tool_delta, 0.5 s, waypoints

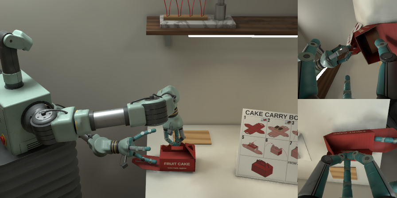R 121 976 1377, 18 98 -2, -75 15 65, 0, tips 0 -6 145, 6 2 144, -9 5 146. L 10 995 1371, 98 -13 -17, 12 99 -2, 142, tips 0 82 147, 71 -41 147, -71 -41 147. Base. Camera 1102, 0 48 88, 100 0 0

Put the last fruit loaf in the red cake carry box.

R497497503494504500505t500515491i484492489m519487486 L500500500t500500500i500500500m501500500 B500500500
